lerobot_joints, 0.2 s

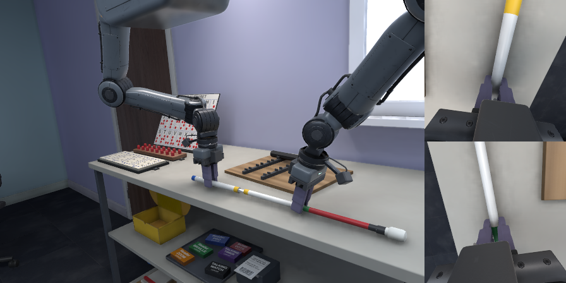R joints 6 59 -69 107 -30 -29 12, 186 -228 20, 0 28 -96, 100 -1 0, 14. L joints -1 28 -56 102 -50 -71 17, 188 93 20, 0 0 -100, -100 0 0, 16. Torso joints 632. Base. Camera -459 -585 358, 69 70 -21, 70 -71 -8
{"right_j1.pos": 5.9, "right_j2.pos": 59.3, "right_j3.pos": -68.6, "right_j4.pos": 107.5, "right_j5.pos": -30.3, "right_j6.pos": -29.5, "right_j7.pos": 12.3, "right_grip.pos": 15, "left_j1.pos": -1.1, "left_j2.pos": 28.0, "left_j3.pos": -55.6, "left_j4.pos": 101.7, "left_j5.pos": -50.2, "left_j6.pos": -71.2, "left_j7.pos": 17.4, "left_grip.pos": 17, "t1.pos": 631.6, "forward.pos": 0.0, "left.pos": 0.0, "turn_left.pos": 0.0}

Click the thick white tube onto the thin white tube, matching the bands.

{"right_j1.pos": 5.9, "right_j2.pos": 59.3, "right_j3.pos": -68.6, "right_j4.pos": 107.5, "right_j5.pos": -30.2, "right_j6.pos": -29.4, "right_j7.pos": 12.3, "right_grip.pos": 0, "left_j1.pos": -1.1, "left_j2.pos": 27.2, "left_j3.pos": -55.6, "left_j4.pos": 101.5, "left_j5.pos": -50.4, "left_j6.pos": -71.9, "left_j7.pos": 17.6, "left_grip.pos": 0, "t1.pos": 631.6, "forward.pos": 0.1, "left.pos": 0.0, "turn_left.pos": 0.0}
